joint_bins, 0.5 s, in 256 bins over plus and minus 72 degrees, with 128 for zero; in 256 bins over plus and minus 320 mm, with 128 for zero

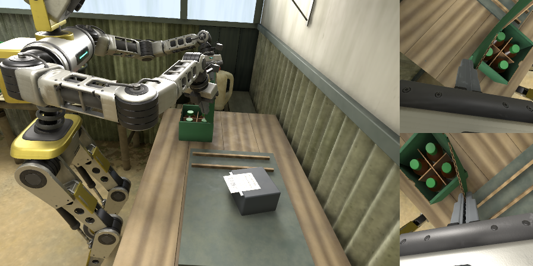R joints 86 27 -83 93 -99 71 12, 513 -16 178, 26 33 -91, 82 -58 2, 2. L joints 65 43 -45 68 -89 85 -51, 581 252 186, 21 -55 -81, -93 -37 0, 0. Torso joints 406. Base. Camera 403 -837 581, 10 85 -52, 100 -8 5

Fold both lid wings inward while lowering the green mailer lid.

131 109 121 140 97 149 225 1 117 141 131 155 131 123 141 0 128 128 128 128
